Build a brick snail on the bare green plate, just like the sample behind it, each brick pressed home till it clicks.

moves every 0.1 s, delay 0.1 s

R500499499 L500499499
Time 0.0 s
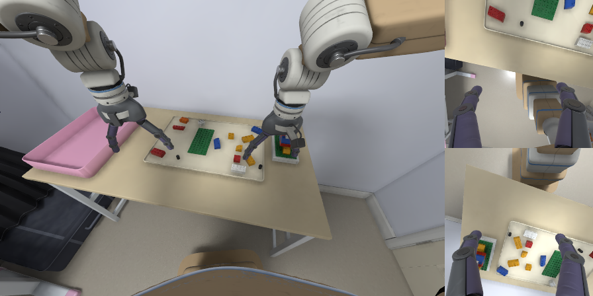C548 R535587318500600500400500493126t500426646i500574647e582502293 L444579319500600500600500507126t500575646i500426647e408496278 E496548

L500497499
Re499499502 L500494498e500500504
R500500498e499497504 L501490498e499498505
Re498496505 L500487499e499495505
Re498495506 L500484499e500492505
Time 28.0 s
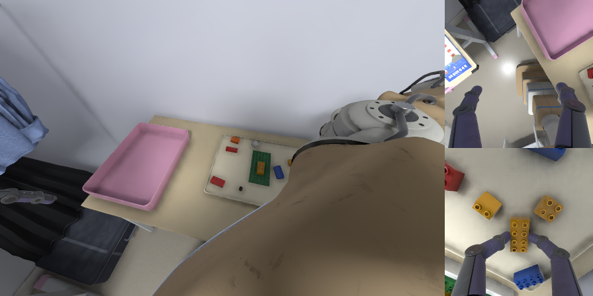C551 R603658344500600500464500593025t500480645i500521646e613543311 L397578263500600500571500570126t500575646i500426647e393502210 E455551

R486474502500492500500t500528486
R470474506500484500500
R456479510500477500500
R446486513500472500500
R442492514500470500500
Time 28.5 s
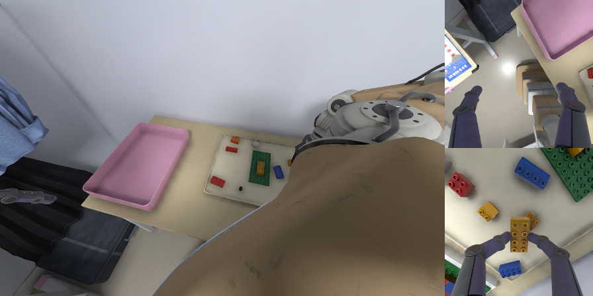C551 R588646348500600500440500580024t500480645i500521646e610540317 L397578263500600500571500570126t500575646i500426647e393502210 E455551

R441496514500469500500
R442500513500469500500
R445503512500471500500
R455506510500477500500
R467508507500483500500
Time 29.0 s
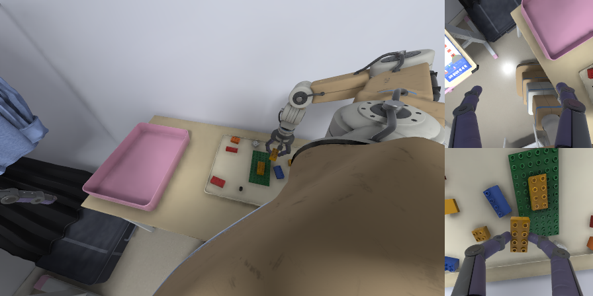C551 R558646356500600500406500535024t500480645i500521646e594545336 L397578262500600500571500570126t500575646i500426647e393502209 E455551

R483508503500491500500
R495507500
R500504499
hold
hold
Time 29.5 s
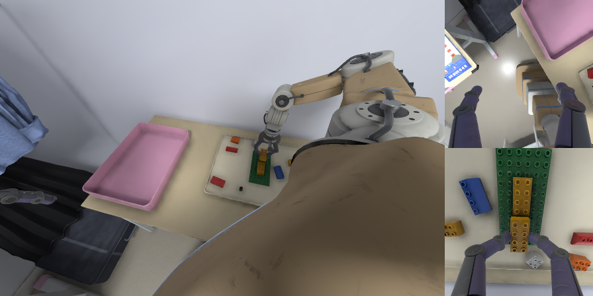C551 R552651358501600500403501525024t500480645i500521646e589547339 L397578262500600500571500570126t500575646i500426647e393502209 E455551

R500503500501500502500
R499507500
R500508498501500502500
R500508498
R500506498500500500500e493500505
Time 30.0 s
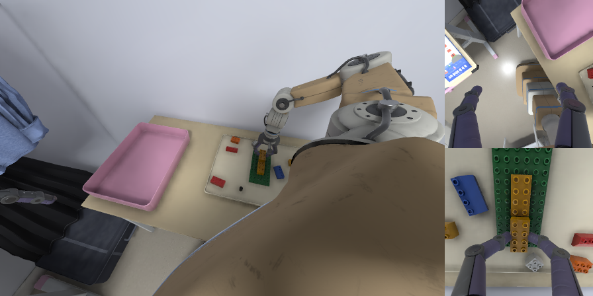C551 R551654358498600501403498525024t500480645i500521646e589548339 L397578262500600500571500570126t500575646i500426647e393502209 E455551

R500505498
R500505499
R500508498
R500512498
R501515498
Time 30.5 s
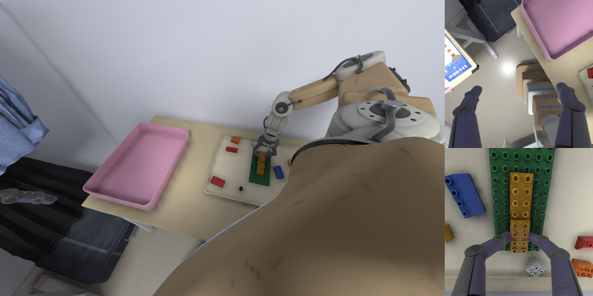C551 R551657359498600502403498525024t500480645i500521645e587548341 L397578263500600500571500570126t500575646i500426647e393503210 E455551

R501515498
Ri500460479
hold
hold
R502504498
R502499498
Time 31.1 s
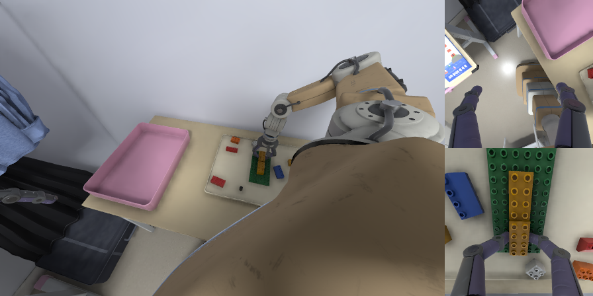C551 R551658359498600502403498525024t500479644i500520645e587548342 L397578263500600500571500570126t500575646i500426647e393503211 E455551

R502498498
hold
R501499498
hold
hold
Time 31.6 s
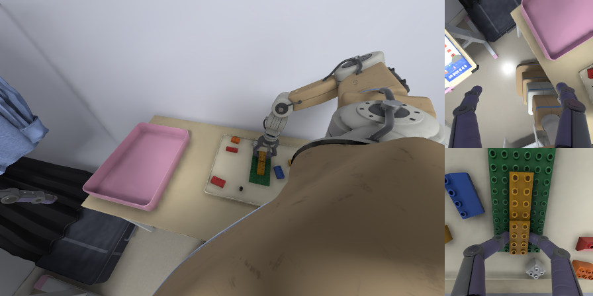C551 R551657358498600501403498524024t500479645i500520645e587548340 L397578263500600500571500570126t500575646i500426647e393502209 E455551

R501499497
R501500496
hold
R500500498
R500501499
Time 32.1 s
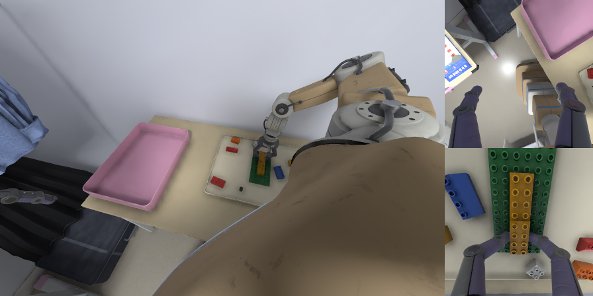C551 R551657357498600501403498524024t500479645i500520645e587548340 L397578262500600500571500570126t500575646i500426647e393502209 E455551

R500502499
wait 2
R500500499t500515495i500477492
R500499499t500499500i500499500
R500499499t500498500i500502500
R501498499t500498500i500503500
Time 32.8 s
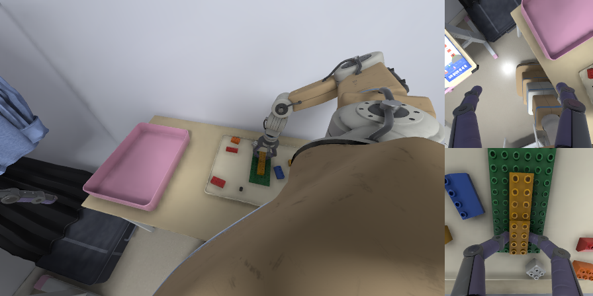C551 R551657358498600501403498524027t500477645i500521646e587548340 L397578263500600500571500570126t500575646i500426647e393502210 E455551

R501495499
R500493499t500499500
hold
R500497498
Ri500501500
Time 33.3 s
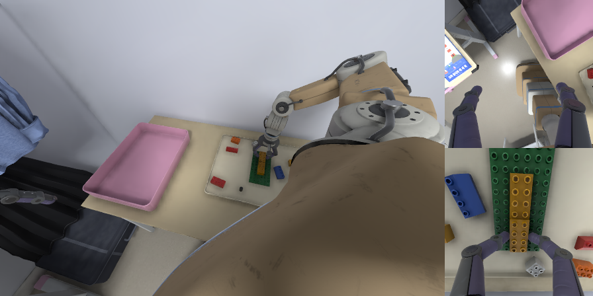C551 R551656358498600501403498524032t500476645i500524646e588547340 L397578262500600500571500570126t500575646i500426647e393502209 E455551

Rt500503501i500497501
hold
Rt500503501
Rt500504499i500493498
Rt500516494i500477491
Rt500526488i500463481
R500499499t500528485i500460477
R500499499t500529486i500459477
R500499499
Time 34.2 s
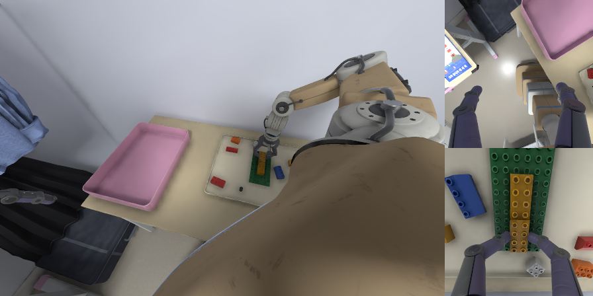C551 R551656358498600501403498524024t500480645i500521646e588547340 L397578262500600500571500570126t500575646i500426647e393502209 E455551

R500500499
R500502499
R500505499
R500509499
R500513499
R500513499
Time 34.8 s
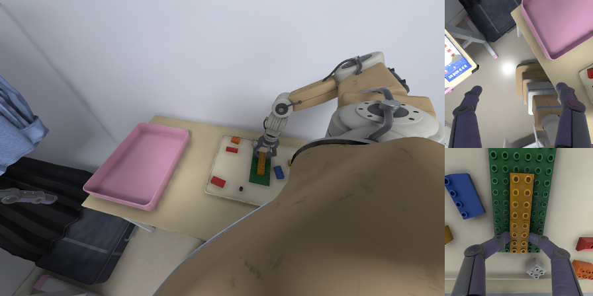C551 R551658358498600501403498525024t500480645i500521645e587548341 L397578263500600500571500570126t500575646i500426647e393503210 E455551

hold
hold
hold
R501504499t500515495i500478492
R501498499t500501500i500499500
R500497499t500498500i500501500
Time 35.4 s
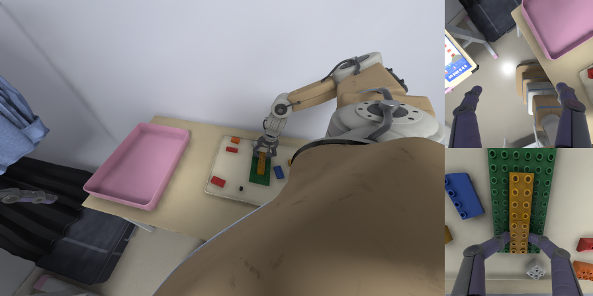C551 R551657358499600501403498524025t500479645i500521645e587548341 L397578263500600500571500570126t500575646i500426647e393503210 E455551

R500496499t500496500i500503500
R501489498t500494500i500506500
R503481496500498500500t500492500i500508501
R511481491500489500500t500495501i500506501
R522486484500479500500
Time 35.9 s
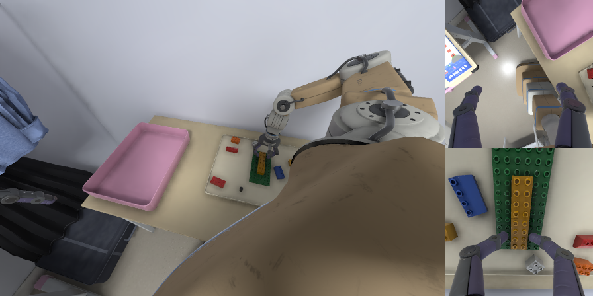C551 R552652357498600501402498521041t500470645i500528646e592546337 L397578262500600500571500570126t500575646i500426647e393502209 E455551

R532490478500469499500
R539492473500462499500
R541494472500461499500
R543495471500459499500e528490466
R542496472500459499500e525490465
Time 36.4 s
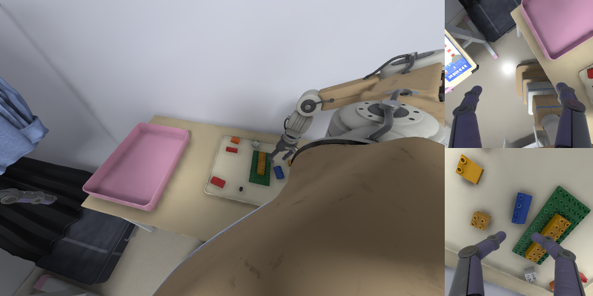C551 R571648344499600500409499459044t500469646i500530646e608540321 L397578262500600500571500570126t500575646i500426647e393503209 E455551

R542498472500459499500e520489467
R541500472500460500500e516486469
R538501474500463500500e512487473
R530503480500471499500e507492482
R521505485500479499500
